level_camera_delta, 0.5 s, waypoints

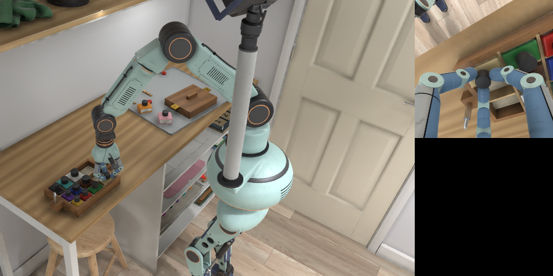R -232 1048 1094, 2 100 2, -100 2 -1, 21, tips 0 -19 145, 15 9 144, -16 9 145. Base. Camera 1115, 8 60 79, 99 -13 0

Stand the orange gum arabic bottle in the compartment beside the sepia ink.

R504454534500514500515t500493501i507504501m494504502 B500500500
